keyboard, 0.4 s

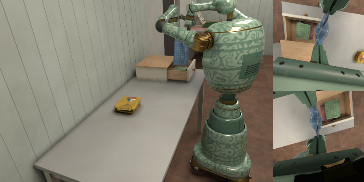R 391 355 1716, -12 99 7, 48 0 88, 3. L 304 367 1767, 11 99 -6, -51 0 -86, 2. Base. Camera 1558, -4 43 90, 100 9 0

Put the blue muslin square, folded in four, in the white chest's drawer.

R> x3 L> x2 B 35 -29 1.5
